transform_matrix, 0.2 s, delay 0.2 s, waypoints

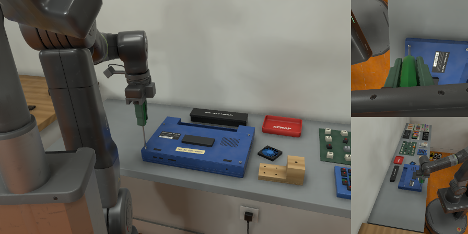R 386 -65 970, 0 0 -100, 98 -19 0, 24. Base. Camera -486 -192 1438, 88 3 -47, 0 -100 -5
matrix: 0.188 0.982 0.001 0.386 0.982 -0.188 0.001 -0.065 0.001 0.001 -1.000 0.970; gripper: 0.024
base: 0.000 0.000 0.000

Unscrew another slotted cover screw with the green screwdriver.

matrix: 0.442 0.897 0.002 0.386 0.897 -0.442 0.001 -0.064 0.002 0.001 -1.000 0.973; gripper: 0.000
